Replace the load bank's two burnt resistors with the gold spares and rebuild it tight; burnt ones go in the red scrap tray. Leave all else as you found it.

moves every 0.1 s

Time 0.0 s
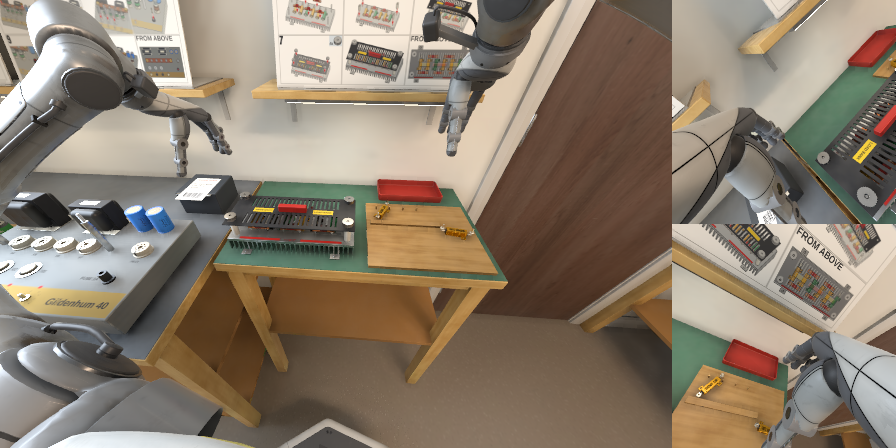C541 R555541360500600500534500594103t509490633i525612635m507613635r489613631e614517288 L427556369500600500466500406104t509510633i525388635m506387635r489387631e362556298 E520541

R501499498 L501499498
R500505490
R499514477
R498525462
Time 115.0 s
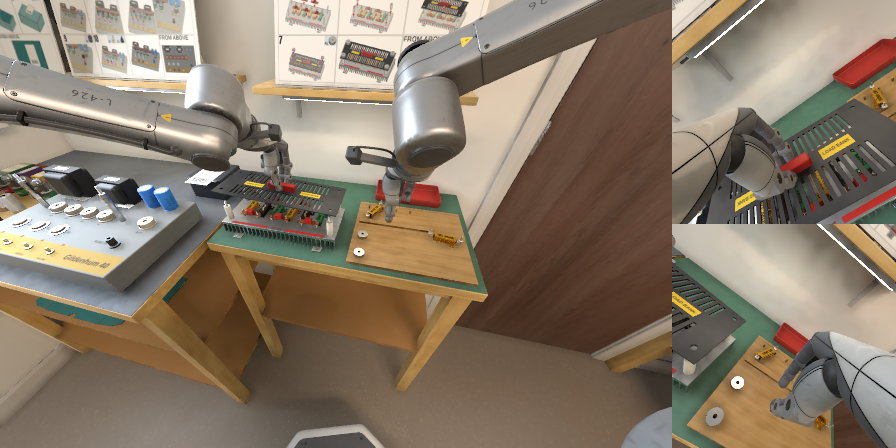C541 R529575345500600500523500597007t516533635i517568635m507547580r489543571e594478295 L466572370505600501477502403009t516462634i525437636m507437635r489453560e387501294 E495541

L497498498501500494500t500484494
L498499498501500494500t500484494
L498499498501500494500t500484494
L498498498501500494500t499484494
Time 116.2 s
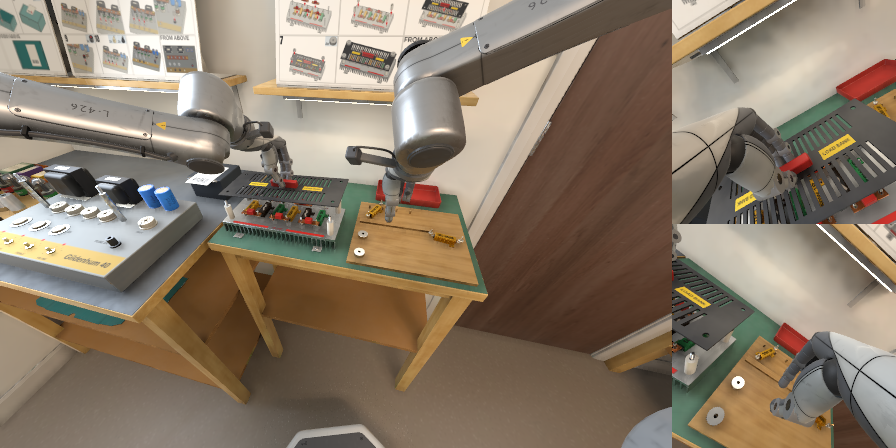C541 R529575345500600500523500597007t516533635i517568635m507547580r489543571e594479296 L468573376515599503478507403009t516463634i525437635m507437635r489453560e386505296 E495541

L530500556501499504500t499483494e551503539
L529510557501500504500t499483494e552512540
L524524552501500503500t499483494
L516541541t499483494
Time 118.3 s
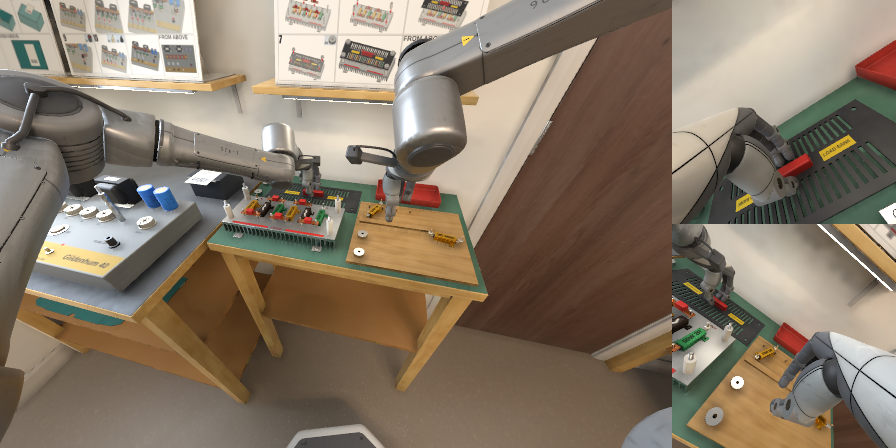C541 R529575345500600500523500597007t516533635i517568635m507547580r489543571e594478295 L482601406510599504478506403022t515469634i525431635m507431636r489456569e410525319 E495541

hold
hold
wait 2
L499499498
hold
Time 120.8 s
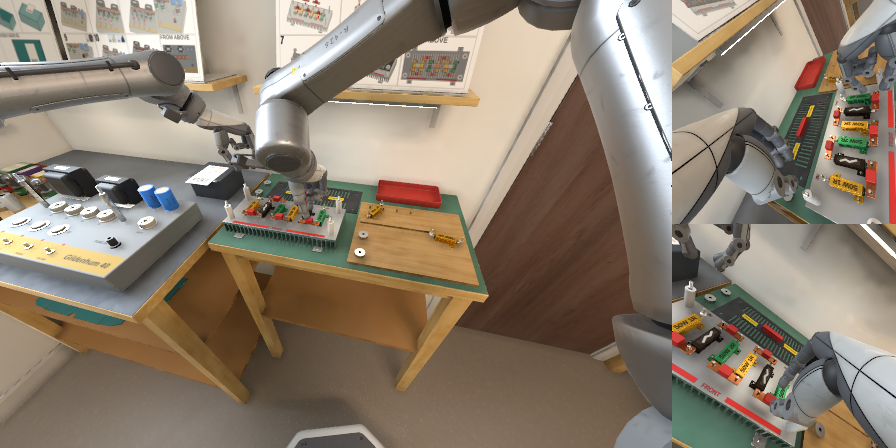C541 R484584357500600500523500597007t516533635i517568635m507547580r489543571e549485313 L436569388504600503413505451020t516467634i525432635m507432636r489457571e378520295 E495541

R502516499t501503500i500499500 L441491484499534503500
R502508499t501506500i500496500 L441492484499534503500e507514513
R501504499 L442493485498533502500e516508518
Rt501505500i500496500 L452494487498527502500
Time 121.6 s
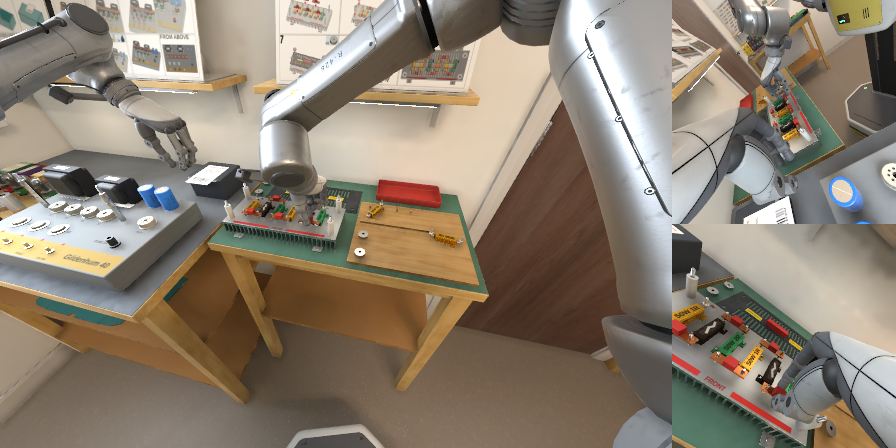C542 R484589357500600500523500597000t517539634i517563635m507547579r489543570e547487314 L402564379501600500401501514020t516467634i525432635m507432636r489457571e381526301 E495541

Rt501511497m500500496r500500497 L501499498500500501500
Rt501511497m500500497r500500497
Rt501511497m500500497r500500497
Rt501511497i501490497m500500497r500500497
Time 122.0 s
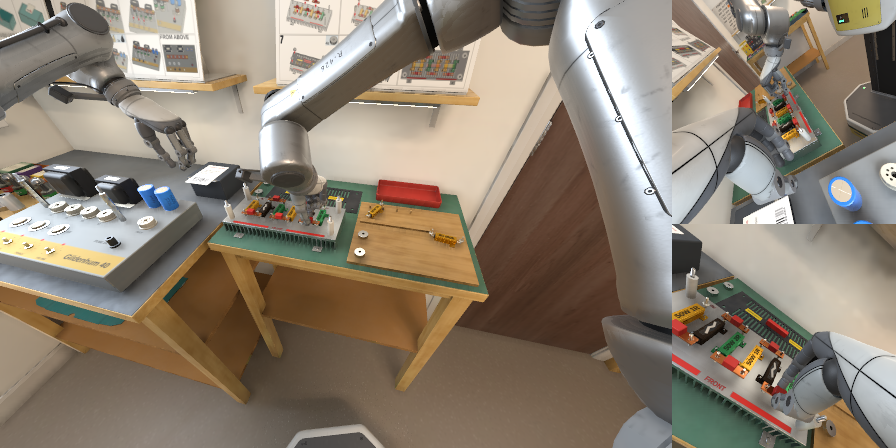C541 R484589357500600500523500597000t517540634i517564635m507547575r489544566e547487314 L402564379501600500401501514020t516467634i525432635m507432636r489457571e381526301 E495541

Rt501510497m500500497r500501497
L502500499
Rt501510497m500500497r500501497
Rt501510497m500500497 L502499499
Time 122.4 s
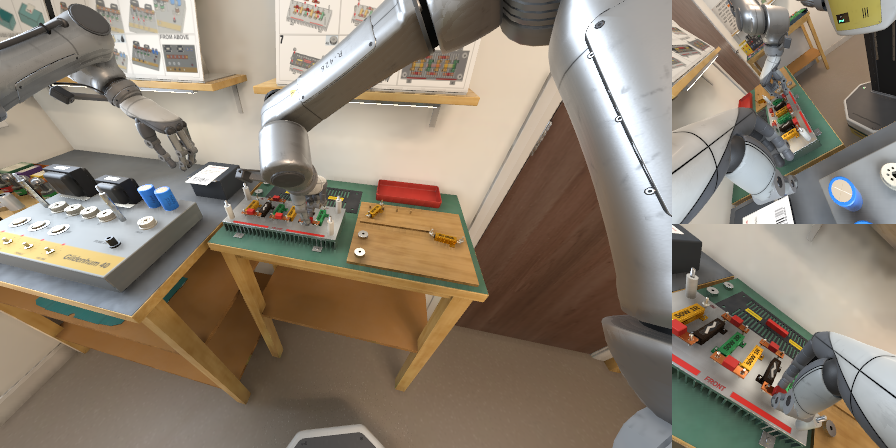C541 R484589357500600500523500597000t517540634i517564635m507547572r489545563e547487314 L402564379500600500401500514020t516467634i525432635m507432636r489457571e381526302 E495541

Rt501510497m500500497r500501498
Rt501510497m500501498
Rt501510497m500501498r500502499
Rt501510497
R501497499t501510497
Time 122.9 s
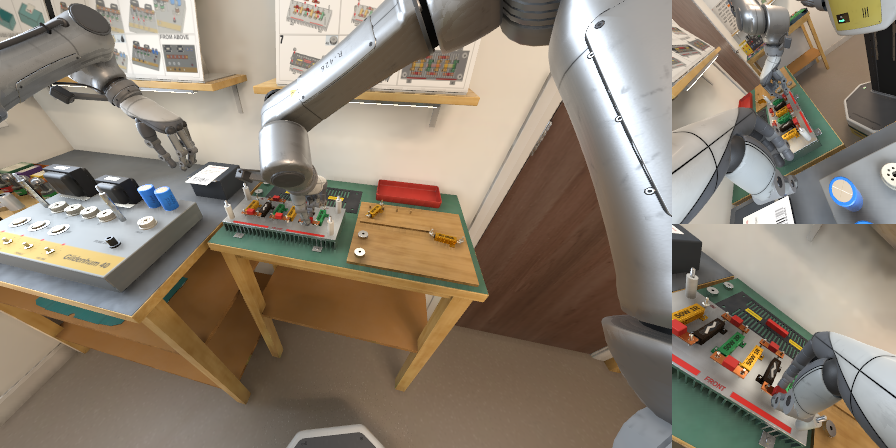C541 R484589357500600500523500597000t517540634i517564635m507548568r489547560e547487314 L402564380500600500401500514020t516467634i525432635m507432636r489457571e381526302 E495541

R501493499t501510497
R501488499t501510497
R503480499t501510497
R506471498t501510497
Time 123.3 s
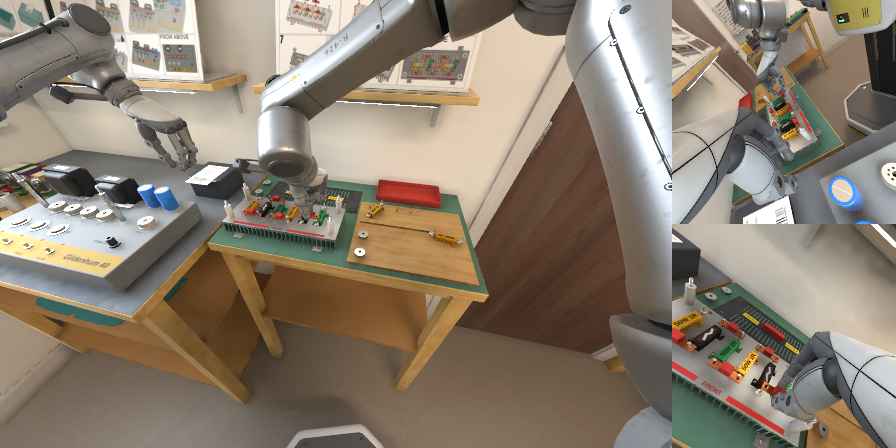C542 R484585357500600500523500597000t517540634i517564635m507548568r489547560e549486313 L402564379500600500401500514020t516467634i525432635m507432636r489457571e381526302 E495541

R521470496t501510497e524485489
R542477493t501510497e540485487
R559486490t501510497e553488486
R567494489t501510497e559494486
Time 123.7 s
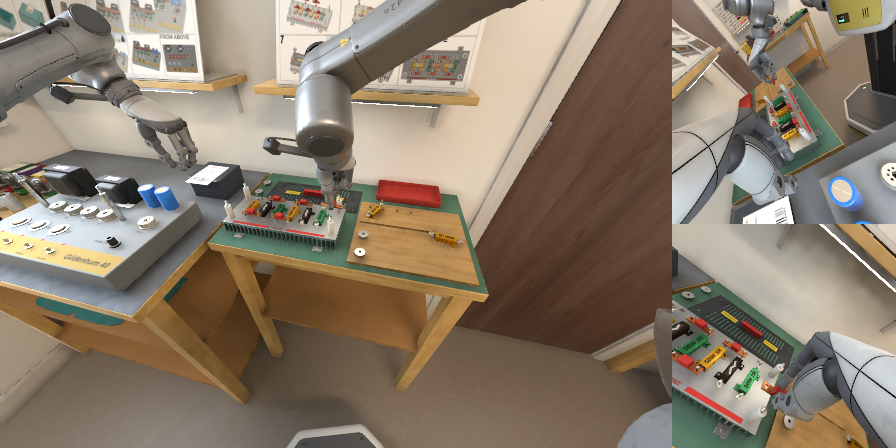C541 R498575355499600501523500597000t517540634i517564635m507548568r489547560e564479307 L402564380501600500401501514020t516467634i525432635m507432636r489457571e381526302 E495541

R567504489t501510497e557500487
R565514489t501510497e552506490
R555528491t501510497e539512498
R541544493t501510497e520518511
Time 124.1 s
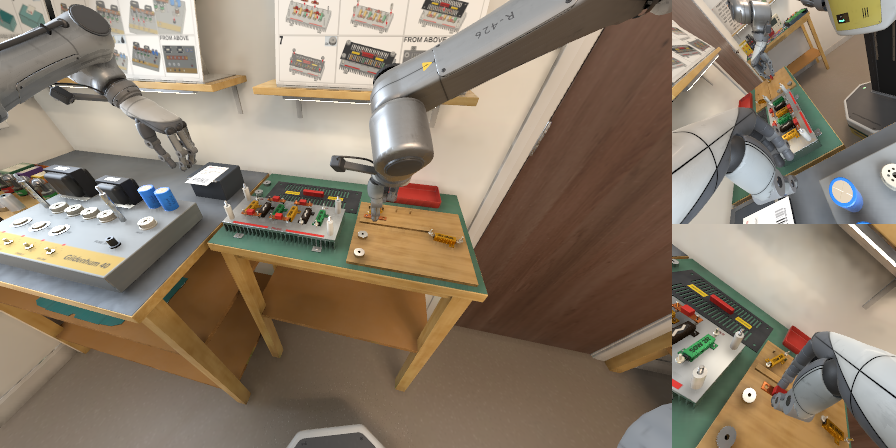C541 R525583351499600501523500597000t517540634i517564635m507548568r489547560e586480302 L402564380500600500401500514020t516467634i525432635m507432636r489457571e381526302 E495541

R525550495t501510497e502521520
R511542498t501510497
R503528499t501510497
R500515498t501510497
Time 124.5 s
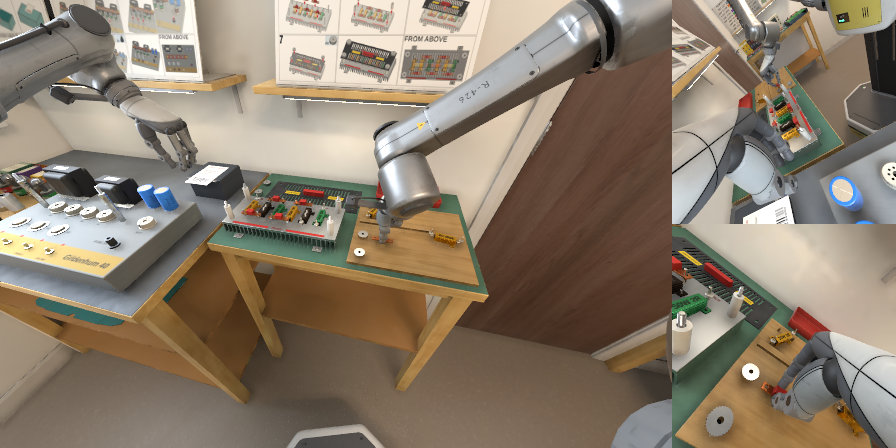C542 R530599350499600500523500597000t517540634i517564635m507548568r489547560e586487309 L402564379500600500401500514020t516467634i525432635m507432636r489457571e381526301 E495541

R501506498t500505498i501495498
R501502498t500501500i500499500
R501501499t500499500i500501500
hold
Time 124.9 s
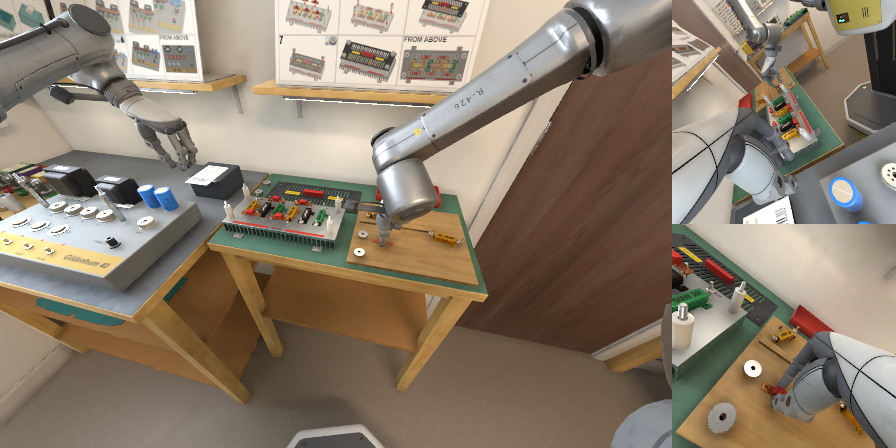C541 R530600349500600500523500597002t517538634i517565635m507548568r489547560e585489311 L402564380500600500401500514020t516467634i525432635m507432636r489457571e381526302 E495541

Rt500499500i500501500
Ri500501500
Rt500497500i500503500
hold
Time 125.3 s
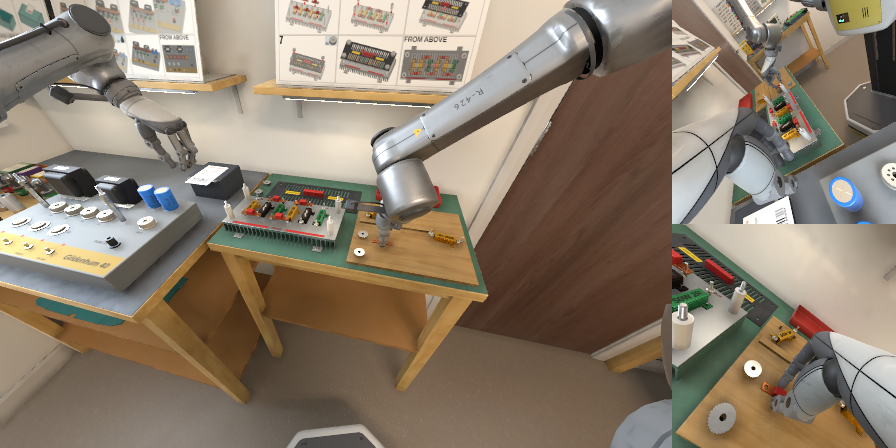C541 R530600350500600500523500597005t516536634i517567635m507548568r489547560e585489311 L402564380500600500401500514020t516467634i525432635m507432636r489457571e381526302 E495541

Rt499497500m500500502r500499502
Rt500498500i499500500m500499505r500497506
Rt500498500r500497507
Rm499499507r500498507
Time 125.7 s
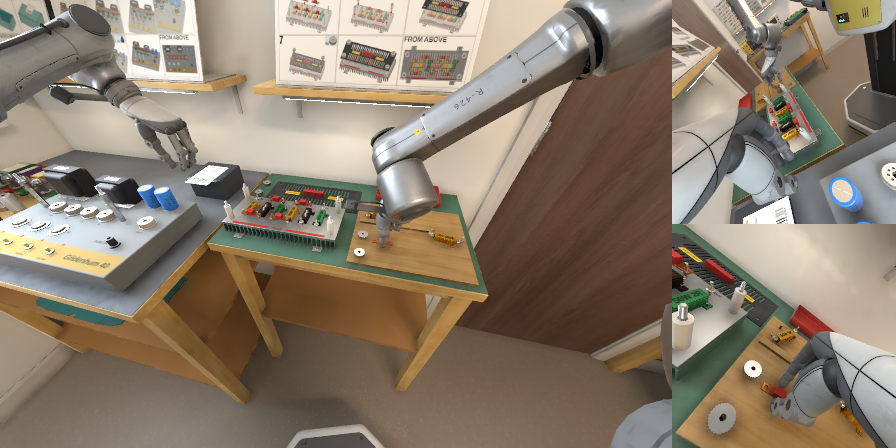C541 R530600350500600500523500597007t516534634i516568635m507547572r489544566e585489311 L402564380500600500401500514020t516467634i525432635m507432636r489457571e381526302 E495541

Rm499500505r500499505
Rm500501504r500500503
Rm500500502r500500502
R501498499m500500502
R501497499m500500502
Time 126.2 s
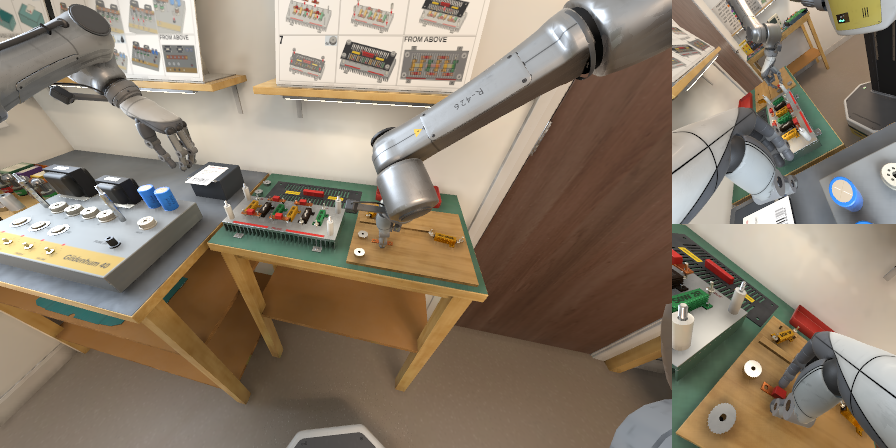C541 R530600350500600500523500597008t516533634i516568635m507547578r489543571e585489310 L402564380500600500401500514020t516467634i525432635m507432636r489457571e381526302 E495541

R500489499m500500502
R500476499m500500502
R495461502
R486449507e502481480
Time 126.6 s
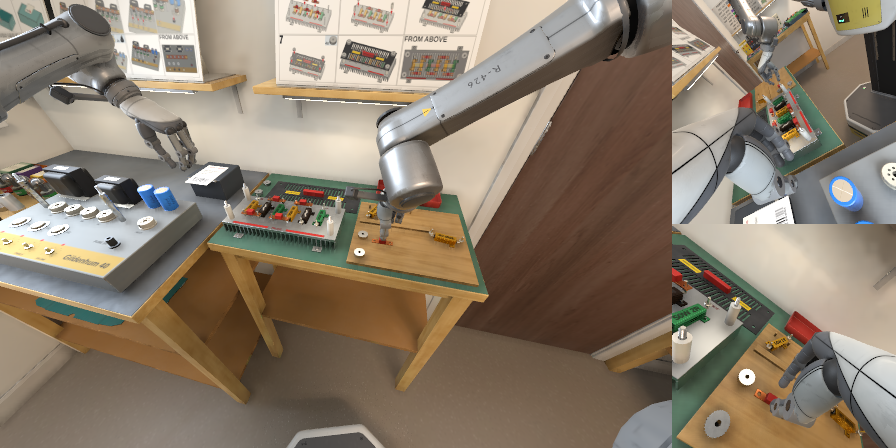C542 R530594350500600500523500597008t516533634i516568635m507547580r489543571e588485306 L402564379500600500401500514020t516467634i525432635m507432636r489457571e381526301 E495541

R472451514e487484489
R458463521e470492504
R448479527e457501517
R443491530e449508523
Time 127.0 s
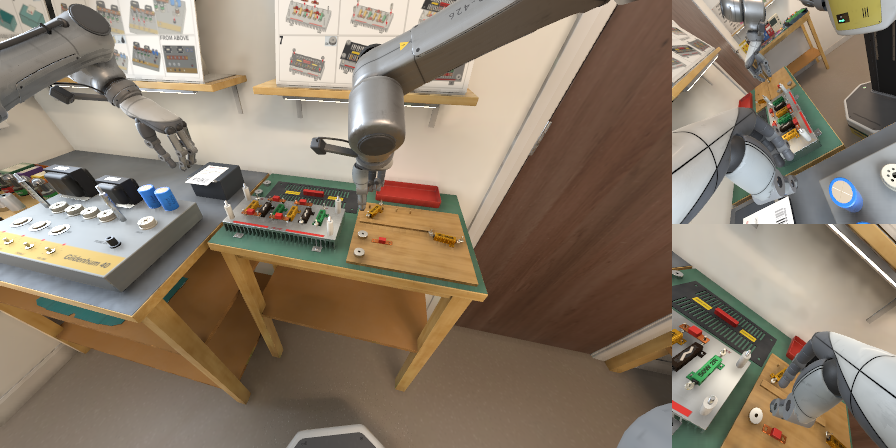C541 R513576358500600500523500597008t516533634i516568635m507547580r489543571e577480305 L402564380500600500401500514020t516467634i525432635m507432636r489457571e381526302 E495541

R442498529e447514524
R442500529e447518523
R444504528e448522522
R447511527e449527521
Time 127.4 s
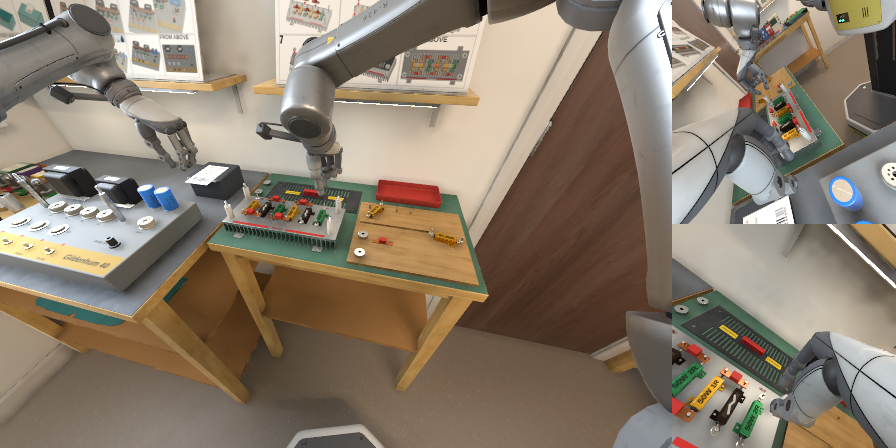C541 R489575370500600499523501597008t516533634i516568635m507547580r489543571e556486314 L402564379500600500401500514020t516467634i525432635m507432636r489457571e381526302 E495541

R460520521
R479529512
R494529504
R501521500
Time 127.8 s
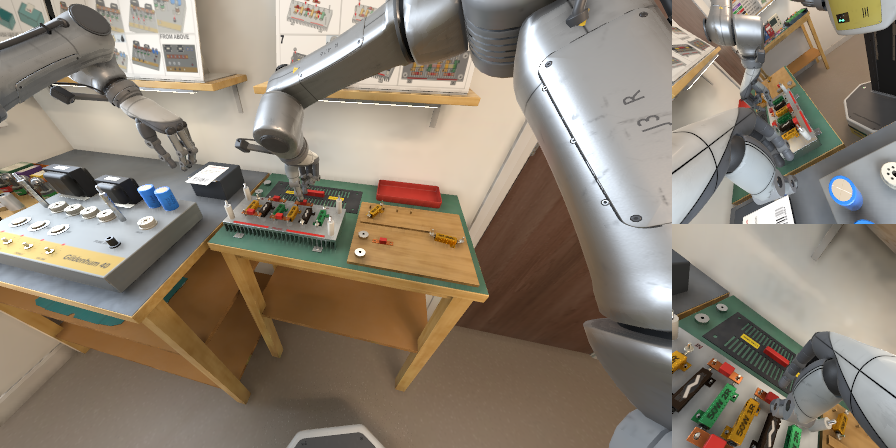C542 R478586376500600499523501597008t516533634i516568635m507547580r489543571e544495319 L402564379500600500401500514020t516467634i525432635m507432636r489457571e381526301 E495541

R501512499t501504500i501497500
R501507498t501505500i501495500 L501499498
Rt501505500
R502501499t501505500i500495500
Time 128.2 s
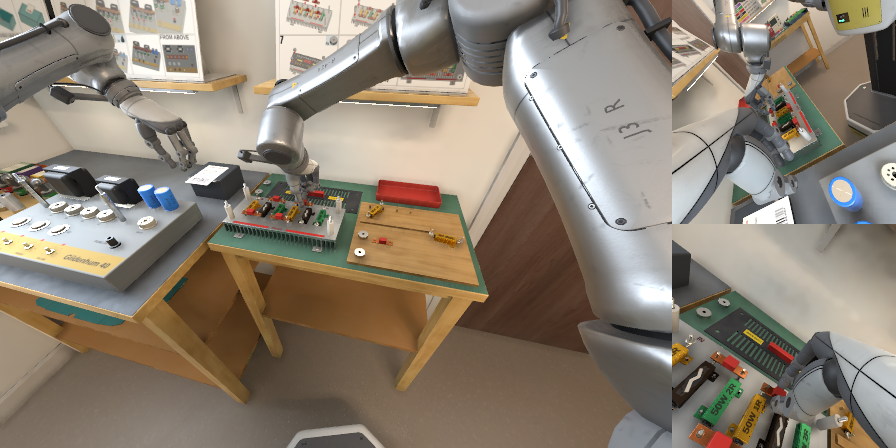C542 R478589376500600500523500597002t516537634i517564636m507547580r489543571e543496320 L402564379500600500401500514020t516467634i525432635m507432636r489457571e381526301 E495541

Rt500501500i500499500
Rt500505498i500495498m500500499r500500499
Rt501509496i502491496m500500496r500500497
Rt501511496i502489496
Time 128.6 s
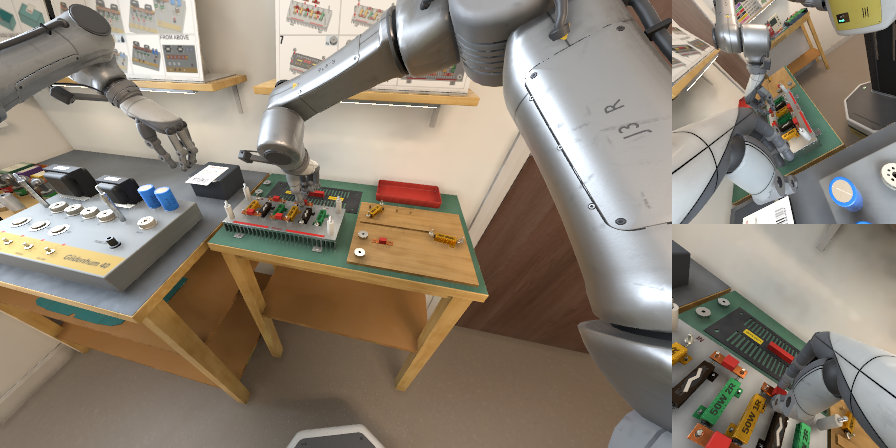C542 R478590376500600500523500597001t516538634i517563635m507547580r489543571e543497320 L402564379500600500401500514020t516467634i525432635m507432636r489457571e381526301 E495541

Rt501511497m500500497r500500497
Rt500510497m500500497r500500497
R501497499t500510497m500500497r500500497
R501494499t500510497m500500497r500500497
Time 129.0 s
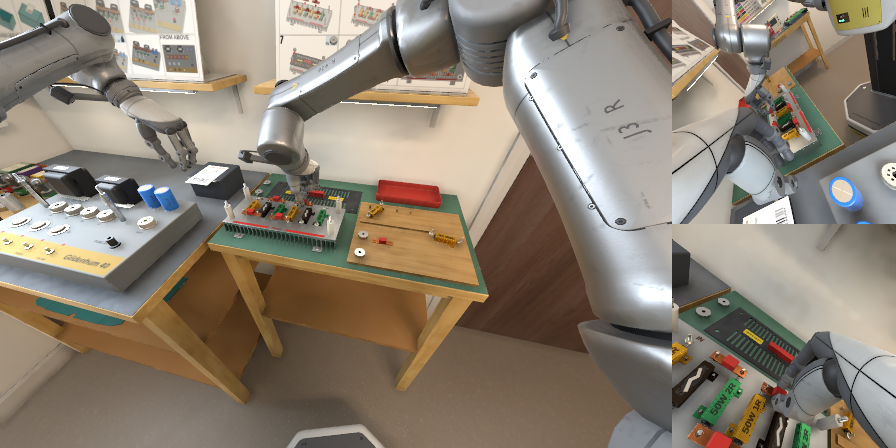C542 R478589376500600500523500597000t517539634i518563635m507547574r489543566e543497320 L402564379500600500401500514020t516467634i525432635m507432636r489457571e381526301 E495541

R501490499t500510497m500500497r500501497
R502485499t500510497m500500497r500501497
R504475497t500510497m500500497r500501497
R510468492t500510497m500500497r500501498
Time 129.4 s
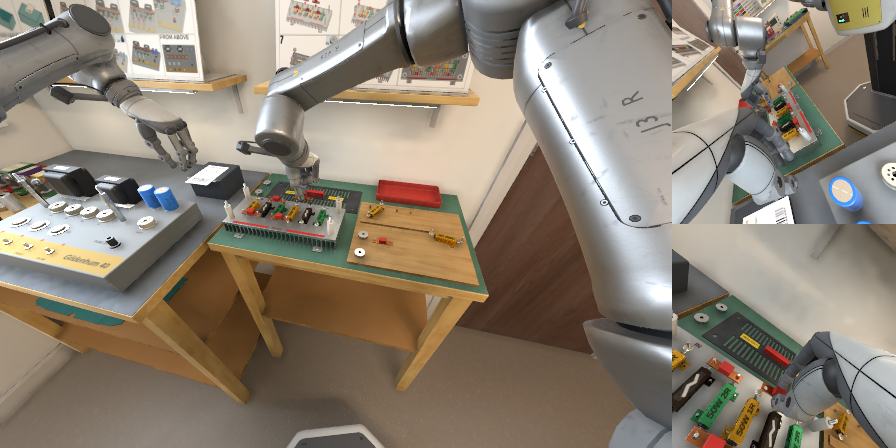C542 R478585376500600500523500597000t517539634i518563635m507547571r489544563e545494319 L402564379500600500401500514020t516467634i525432635m507432636r489457571e381526301 E495541

R526472479t500510497m500501497e525477486
R543481466t500510497r499502499e537473481
R553491458t500510497
R556497456t500510497
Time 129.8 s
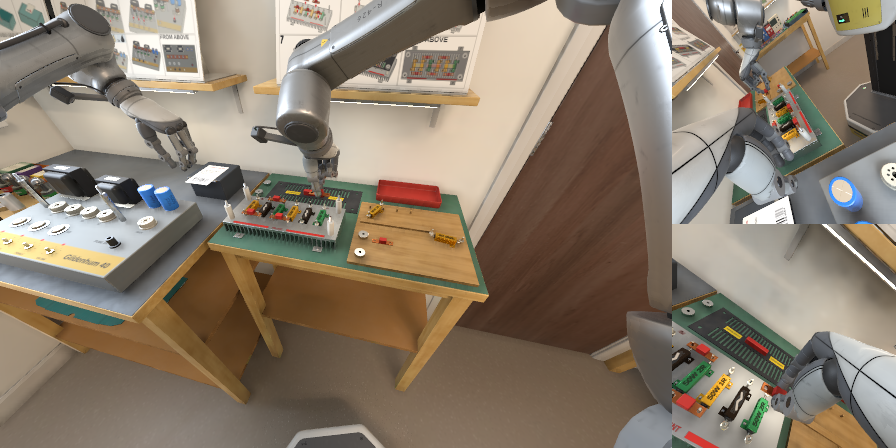C541 R493575365499600501523499597001t517539634i518563635m507548568r489546560e560483311 L402564379501600500401501514020t516467634i525432635m507432636r489457571e381526302 E495541

R555500455t500510497
R555502456t500510497e545487478
R554509457t500510497e542492479
R551519459t500510497e536499486
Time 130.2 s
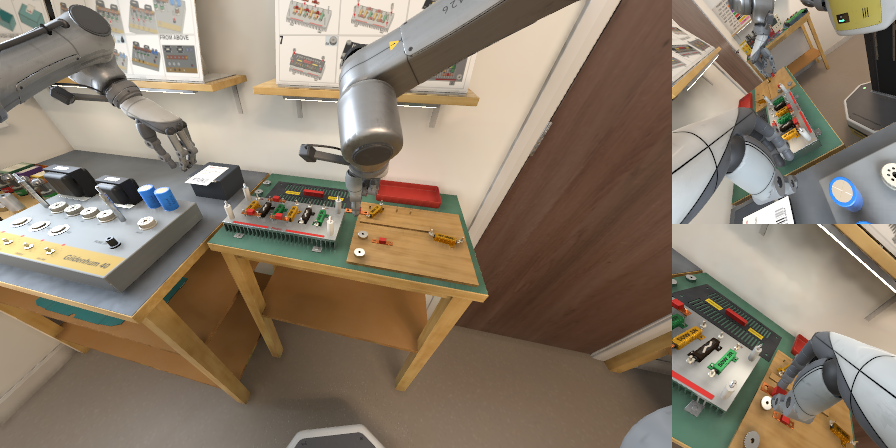C541 R515576347499600501523499597001t517539634i518562635m507548568r488547560e579477301 L402564380501600500401501514020t516467634i525432635m507432636r489457571e381526302 E495541

R541536467t500510497e520508501
R529548477t500510497
R516548487t500510497
R507538494t500510497
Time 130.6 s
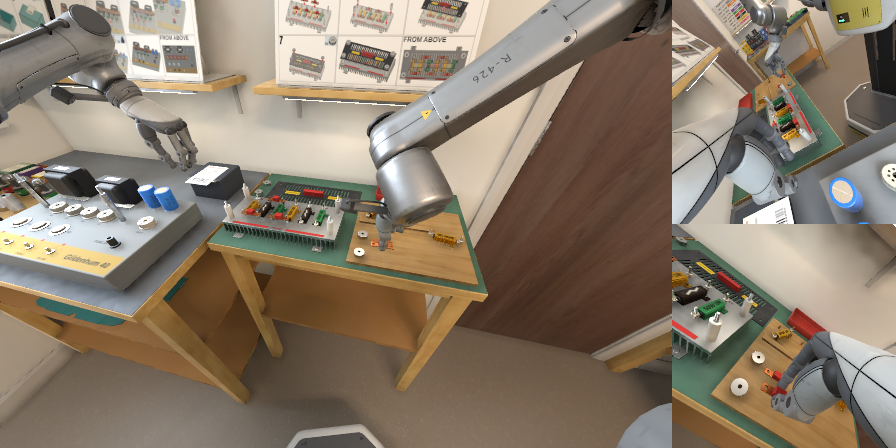C541 R527593337499600500523500597001t517539634i518562635m507548568r488547560e583481305 L402564380500600500401500514020t516467634i525432635m507432636r489457571e381526302 E495541

R502523497t500510497
R501511498t500508498i501493498
Rt500503499i500497499
R501501499t500499500i500501500
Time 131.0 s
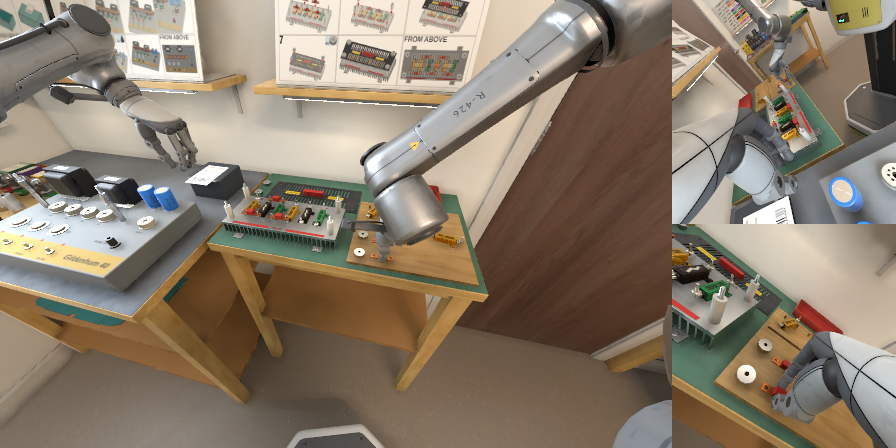C541 R528600337499600500523500597001t517539634i517563635m507548568r488547560e580485309 L402564379500600500401500514020t516467634i525432635m507432636r489457571e381526302 E495541

hold
Rt500499500
Ri500501500
Rt500498500i500503500
